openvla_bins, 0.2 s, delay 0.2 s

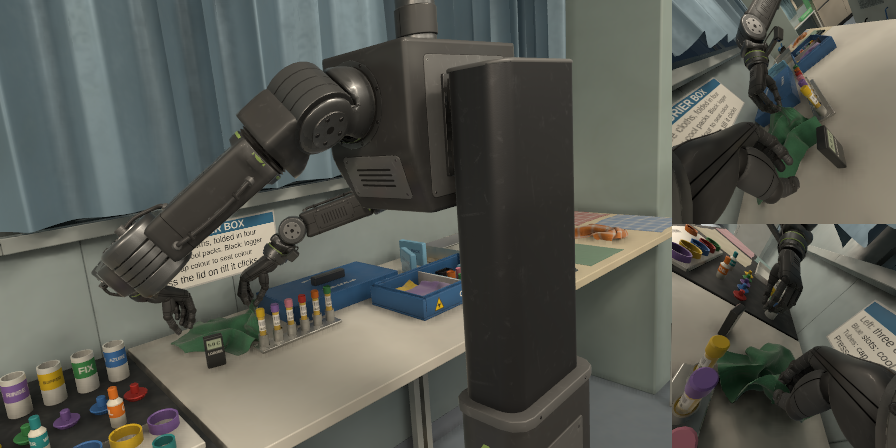R -197 193 1205, 1 99 17, -98 4 -17, 0, tips 14 39 101, 18 51 105, 3 51 105, -11 46 102, -23 47 92. L -330 222 1069, 16 95 28, -54 32 -78, 14, tips 13 -26 104, 18 -53 105, 4 -53 105, -10 -53 102, -23 -55 92. Base. Camera 473, -10 -98 -19

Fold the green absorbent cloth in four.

128 128 128 128 128 128 0 128 128 128 128 128 128 128 128 128 128 128 128 128 128 128 128 128 128 128 128 128 46 128 128 128 128 128 128 128 128 128 128 128 128 128 128 128 128 128 128
